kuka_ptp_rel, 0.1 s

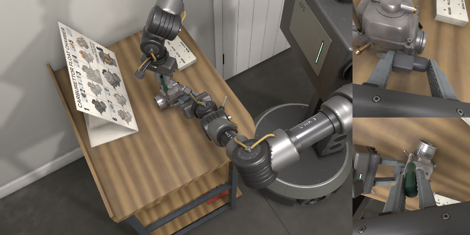R joints 116 3 -119 75 -70 32 -69, 595 -87 985, 0 0 -100, 76 -65 0, 18. L joints 85 17 -118 100 -6 -10 -94, 523 -86 834, 20 -79 -58, -97 -24 0, 50. Torso joints 672. Base. Camera 623 654 1989, -3 -50 -86, -96 26 -12

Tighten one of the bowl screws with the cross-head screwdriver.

R: PTP_REL {A1 -0.10, A2 -0.02, A3 0.24, A4 -0.01, A5 -0.24, A6 -0.33, A7 12.23}
R: GRIP(1.5)
L: GRIP(40.9)
